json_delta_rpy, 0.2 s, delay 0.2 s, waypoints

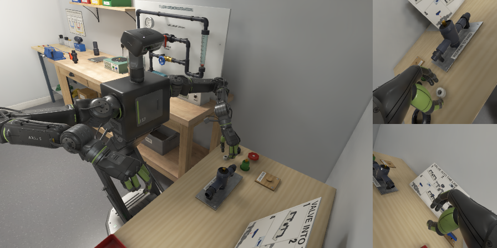R 406 -323 221, 31 14 -94, 86 38 34, 30, tips 15 24 124, 24 69 125, 7 70 125, -10 40 66, -21 39 60. L 418 218 38, 0 0 -100, -93 37 0, 43, tips 15 -18 124, 24 -76 125, 6 -76 125, -10 -40 66, -22 -39 60. Base. Camera 773 -592 713, -52 68 -51, 77 63 5

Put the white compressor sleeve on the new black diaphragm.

{"right": {"position": {"x": 0.0, "y": -0.5, "z": -0.5}, "grip": 0.32, "thumb": {"thumb_x": 0.0, "thumb_y": 0.1, "thumb_z": 0.0}, "index": {"index_x": 0.0, "index_y": -0.2, "index_z": 0.0}, "ring": {"ring_x": -0.1, "ring_y": -0.1, "ring_z": -0.1}, "little": {"little_x": -0.5, "little_y": -0.1, "little_z": -0.6}}, "left": {"position": {"x": 0.0, "y": 0.0, "z": -20.0}, "rotation": {"roll": -0.1, "pitch": -0.1, "yaw": 0.1}, "grip": 0.45, "thumb": {"thumb_x": 0.1, "thumb_y": 0.7, "thumb_z": 0.0}, "index": {"index_x": 0.0, "index_y": -0.4, "index_z": 0.0}, "middle": {"middle_x": 0.0, "middle_y": -0.4, "middle_z": 0.0}, "ring": {"ring_x": 0.0, "ring_y": 0.1, "ring_z": 0.0}, "little": {"little_x": 0.2, "little_y": 0.0, "little_z": 0.0}}, "base": {"forward": 0.2, "left": -0.1, "turn_left": 0.0}}
